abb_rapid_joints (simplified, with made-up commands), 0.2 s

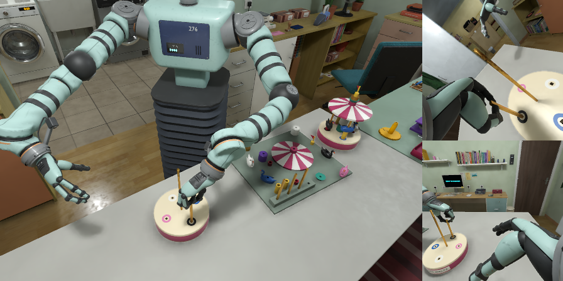R joints 75 23 -35 14 132 -83 -1, 646 -121 200, -35 62 -70, 88 47 -2, 81, tips 13 -10 103, 18 89 104, 3 90 105. L joints 56 40 -47 72 84 -59 5, 616 150 132, 8 -2 -100, -73 68 -8, 0, tips 15 -30 90, 16 -44 92, 5 -37 54. Torso joints 322. Base. Camera 1002 263 711, -75 -12 -65, -18 98 2
T_ROB_R: MoveAbsJ [75.0,23.3,-35.4,14.3,132.4,-83.4,-0.6], v10, fine, tool0;
T_ROB_R: g_MoveTo 80.6;
T_ROB_R: Set_thumb [12.7,-10.4,103.3];
T_ROB_R: Set_index [17.8,89.0,104.3];
T_ROB_R: Set_middle [3.4,89.7,105.3];
T_ROB_L: MoveAbsJ [56.4,39.7,-47.1,72.0,84.2,-58.6,4.8], v10, fine, tool0;
T_ROB_L: g_MoveTo 0.0;
T_ROB_L: Set_thumb [15.0,-29.5,90.4];
T_ROB_L: Set_index [15.7,-44.2,91.9];
T_ROB_L: Set_middle [5.2,-37.4,54.4];
Set_torso [322.1];
Set_base [0.0,0.0,0.0];

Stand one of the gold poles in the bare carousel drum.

T_ROB_R: MoveAbsJ [75.0,23.3,-35.4,14.4,132.4,-83.4,-0.6], v10, fine, tool0;
T_ROB_R: Set_thumb [12.6,-10.3,103.3];
T_ROB_R: Set_middle [3.4,89.6,105.3];
T_ROB_L: MoveAbsJ [56.2,39.6,-47.2,71.8,84.0,-58.3,4.5], v20, fine, tool0;
T_ROB_L: Set_thumb [15.5,-34.1,88.7];
T_ROB_L: Set_index [16.9,-39.9,90.2];
T_ROB_L: Set_middle [5.1,-37.0,54.7];
Set_base [-0.1,0.0,0.0];
